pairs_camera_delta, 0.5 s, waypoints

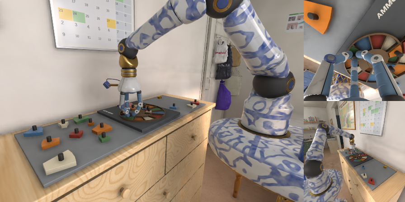R -90 49 632, -1 96 27, 54 -22 81, 10, tips 0 -14 147, 11 6 147, -11 6 147. Base. Camera 266, 2 -96 -27

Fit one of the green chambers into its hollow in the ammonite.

position x=+1 y=-9 z=-2 rotation rx=+0.4 ry=+0.1 rz=-0.3 grip=+16 thumb thumb_x=+0 thumb_y=-8 thumb_z=+0 index index_x=+7 index_y=+4 index_z=+0 middle middle_x=-6 middle_y=+4 middle_z=+0 | base forward=+0 left=+0 turn_left=+0.0
